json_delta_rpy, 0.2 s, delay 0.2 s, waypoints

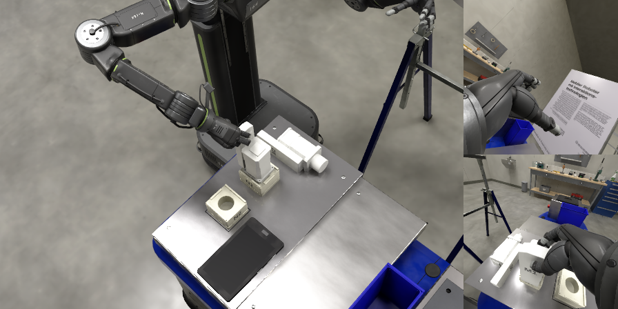R 359 -372 965, 0 51 -86, 100 1 0, 22, tips 12 22 104, 20 54 105, 5 58 105, -8 34 53, -18 33 48. L 549 50 1192, -7 -99 10, -92 3 -38, 81, tips 13 10 103, 18 -89 104, 3 -89 105, -11 -90 102, -24 -88 86. Camera 1028 -901 2224, -43 31 -85, 71 69 -11

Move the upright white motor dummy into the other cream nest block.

{"right": {"position": {"x": -0.2, "y": -0.5, "z": 21.0}, "grip": 0.09, "thumb": {"thumb_x": 1.0, "thumb_y": 12.0, "thumb_z": -2.0}, "index": {"index_x": -1.0, "index_y": -9.0, "index_z": -2.0}, "middle": {"middle_x": 0.0, "middle_y": -5.0, "middle_z": -1.0}, "ring": {"ring_x": 0.0, "ring_y": 1.0, "ring_z": -0.8}, "little": {"little_x": 0.2, "little_y": 0.1, "little_z": -0.1}}, "left": {"position": {"x": -0.3, "y": 0.3, "z": -0.2}, "rotation": {"roll": -0.1, "pitch": -0.1, "yaw": 0.0}}}
